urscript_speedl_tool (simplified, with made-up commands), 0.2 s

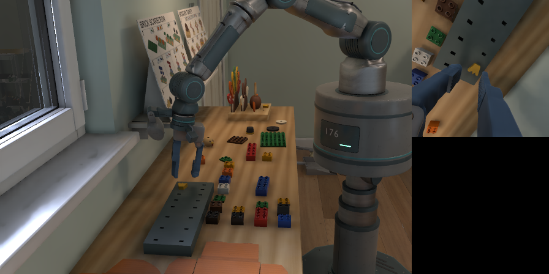R -100 495 1189, -15 99 -2, -98 -16 -12, 39. Base. Camera 569, -1 31 95, 100 4 0

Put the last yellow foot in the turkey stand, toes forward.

speedl(in_tool([0.005, -0.002, 0.037, -0.01, -0.05, 0.04]), a=5)
rq_move(146)
set_base([0.000, 0.000, 0.00])
